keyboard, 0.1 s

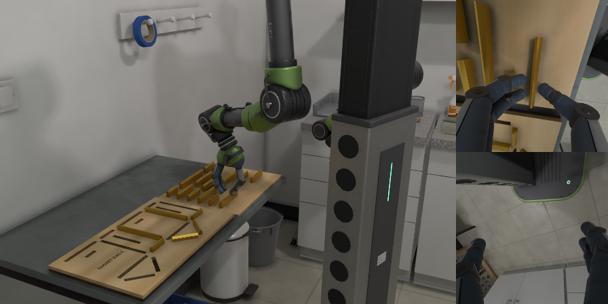R 432 680 1596, 19 96 -20, -65 28 70, 126, tips 0 -75 146, 12 74 147, -12 74 147. L -5 628 1485, -9 99 5, 89 10 -45, 16, tips 0 17 145, 12 -16 146, -12 -15 146. Base. Camera 1484, 0 32 95, 100 1 0

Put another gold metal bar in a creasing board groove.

L> f6 x1 thumb 0 -1 0 index 0 1 0 middle 0 1 0
